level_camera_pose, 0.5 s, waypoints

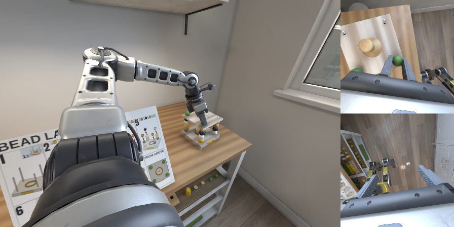R 399 21 -276, 0 100 0, 47 0 -88, 110. L 153 311 477, 40 91 4, 11 0 -99, 26. Base. Head 62 30. Camera 467, 0 50 87, 100 0 0
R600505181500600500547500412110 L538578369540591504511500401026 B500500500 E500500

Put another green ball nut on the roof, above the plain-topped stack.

L538578369540592501503500400040 B501500500 E499500
